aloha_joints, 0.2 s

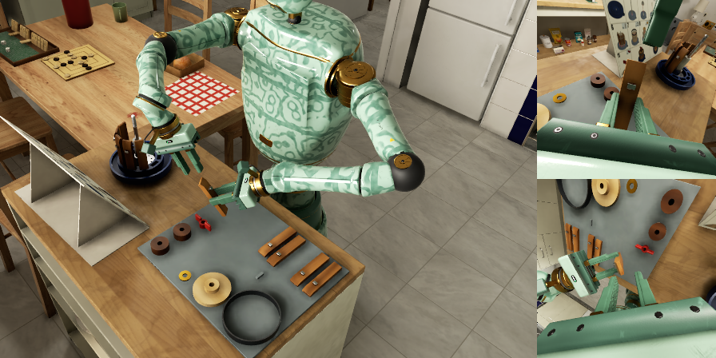R joints 100 2 -91 59 148 -99 54, 496 76 224, -23 33 -91, 49 -77 -41, 30. L joints 78 64 -98 125 -150 20 36, 466 132 143, 54 -69 -47, -78 -62 2, 27. Torso joints 377. Base. Camera 1035 870 1033, -54 -52 -66, -71 70 4
[1.357, 1.125, -1.706, 2.176, -2.623, 0.346, 0.626, 0.24, 1.752, 0.028, -1.595, 1.032, 2.575, -1.728, 0.943, 0.27, 0.377, 0.000, 0.000, 0.000]

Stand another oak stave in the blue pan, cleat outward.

[1.294, 1.121, -1.641, 2.148, -2.561, 0.274, 0.540, 0.00, 1.742, -0.023, -1.576, 0.962, 2.580, -1.746, 0.893, 0.27, 0.377, 0.000, 0.000, 0.000]
